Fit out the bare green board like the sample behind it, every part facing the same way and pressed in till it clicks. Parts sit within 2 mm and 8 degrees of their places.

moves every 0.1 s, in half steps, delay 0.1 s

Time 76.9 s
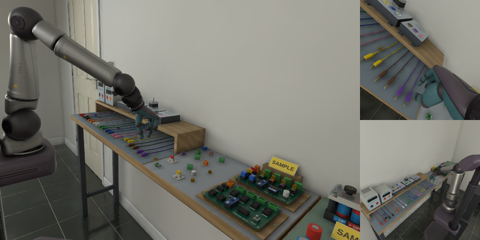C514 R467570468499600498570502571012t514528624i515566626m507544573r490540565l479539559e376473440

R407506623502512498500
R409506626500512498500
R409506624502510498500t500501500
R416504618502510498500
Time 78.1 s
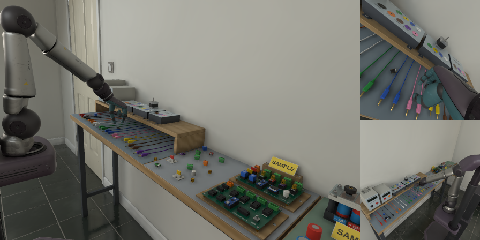C514 R423574529501600499582500558013t515528624i515567626m507543575r490540566l479539559e365472448

R411504626504512498500e569520577
R411506626502512498500e567528593
R411506624502512498500
R409506624502512498500
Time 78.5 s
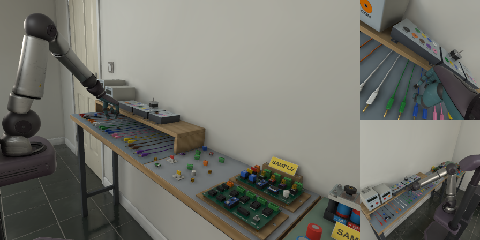C514 R408575552502600500585498552013t515528624i515567626m507543575r490540566l479539559e377475461

R409506624502512498500
R409506624502510498500
R409506624502510498500e496564622
R410506622502510498500e484570621
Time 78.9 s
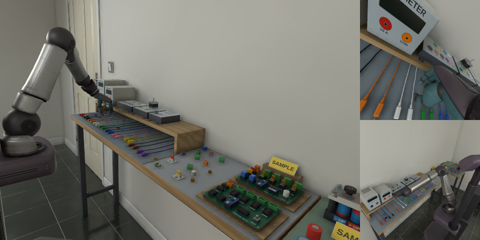C514 R392576574503600501589497546013t515528624i515567626m507543575r490540566l479539559e382483482

R412506620504510498500e470576618
R414506616504510498500e457580612
R421506605502508500500
R429508589502506500500
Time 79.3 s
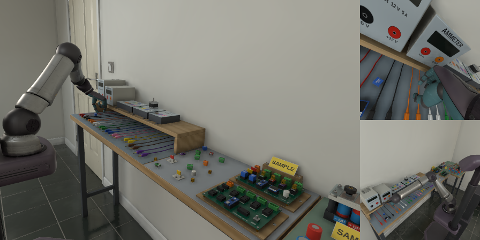C514 R376578596504600501591496540013t515528624i515567626m507543575r490540566l479539559e378496503

R441508570
R452508554
R471510533
R484512519
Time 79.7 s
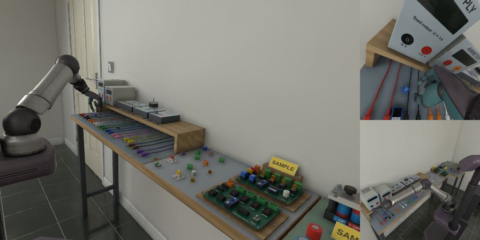C514 R365579610504600502593496538013t515528624i515567626m507543575r490540566l479539559e369508515

hold
R498502500
hold
hold
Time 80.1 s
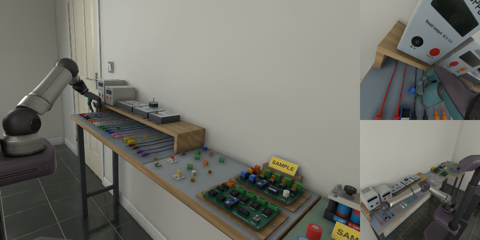C514 R363581613504600502593495538013t515528624i515567626m507543575r490540566l479539559e367510518

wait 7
R502496496
hold
hold
R500498496
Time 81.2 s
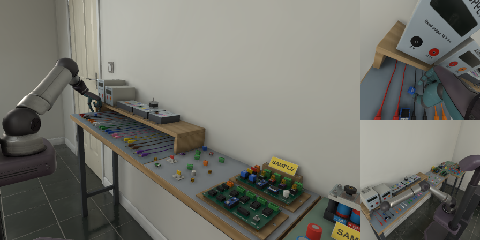C514 R363581613504600502592495538013t515528624i515567626m507543575r490540566l479539559e367510518

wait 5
R496508504
R493518507498502498500
R491524507
R494524503
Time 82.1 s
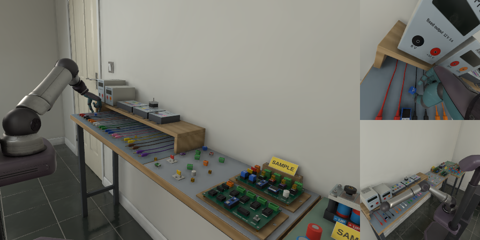C514 R363582614504600502593495537013t515528624i515567626m507543575r490540566l479539559e366511518

R498518500
R500512498
R500506498
hold
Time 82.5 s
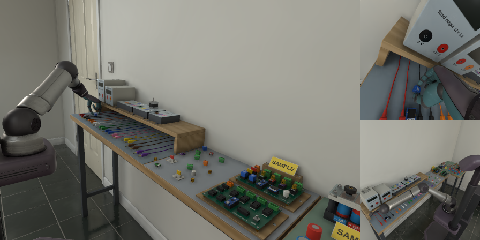C514 R362586614505600501593495537013t515528624i515567626m507543575r490540566l479539559e365514520

hold
Rt500505500i500496500
hold
Ri500496500
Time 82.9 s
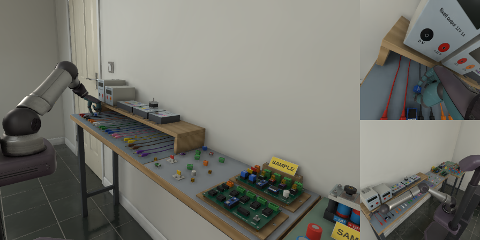C514 R362587614505600501593495537009t515530624i515565626m507543575r490540566l479539559e365514520

Rt500504500i500496500
Rt500504500i500496500
Rt500504500i501495500
Rt500505498i501494498
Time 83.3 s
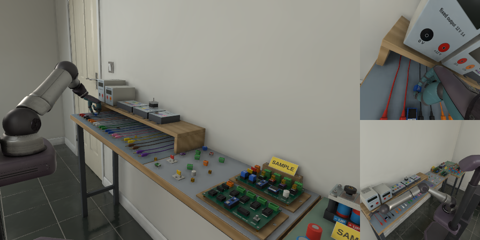C514 R362587614505600501593495537004t515534625i515562626m507543575r490540566l479539559e365514520

Rt502516494i503483493m500500497r500501498l500500498
Rt503527488i505473487r500500497
Rt503529486i505472486m500500497l501500497
Rt503529487i505472487m500500497r500500497
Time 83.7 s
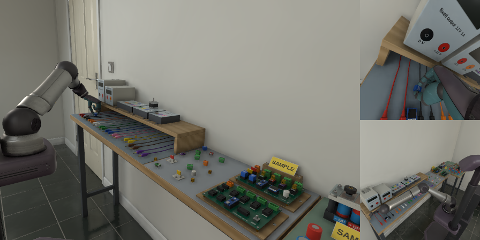C514 R362587614505600501593495537001t515535624i516559625m507544572r490540564l479539557e365514520

Rm500500497r500500497l501501498
Ri505471486m500500497r500500497l500501498
Rt504528487m500500497r500500497l500500498
Rm500500497l500500498
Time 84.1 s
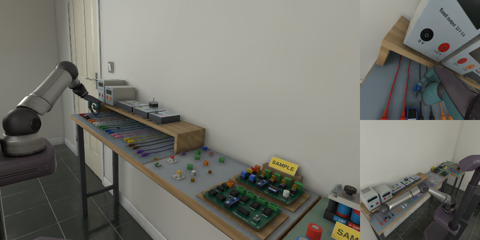C514 R362587614505600501593495537001t515536624i516560625m507544568r490540560l479540555e365514520

Rm500500497r500501497l500501498
R507490489
R521474472m500500497l500501498
R546464444500502500500m500501498r499501499e542446458
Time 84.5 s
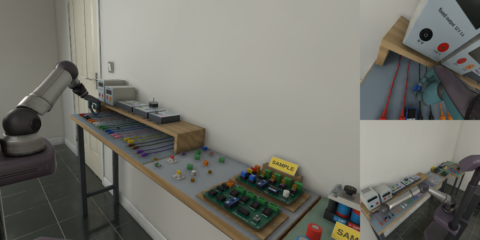C514 R363586614505600501593495537001t515536624i516560625m507544565r491541557l479541552e365514520

R569466412500506500500e559426435
R588476386500512500500e562418420
R595486373500518500500r500501499l500501500e553420411
R595492369500520500500e541426408
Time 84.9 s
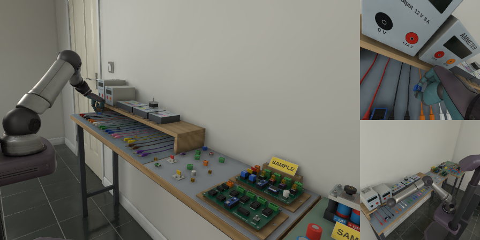C514 R375581599505600501594495533001t515536624i516560625m507545563r490542557l478541551e374502510

R596496367500522500500e533434407
R598496367500522500500
R598494367500522502500
R597494369498522502500
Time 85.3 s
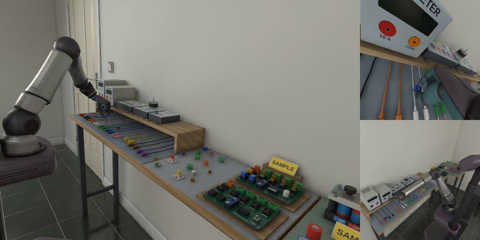C514 R392580576505600501598495520001t515536624i516560625m507545563r490542556l478542551e381489493

R595494369498522500500
R595496369498522500500e497462413
R595496369500522500500e492466415
R598496367500522500500
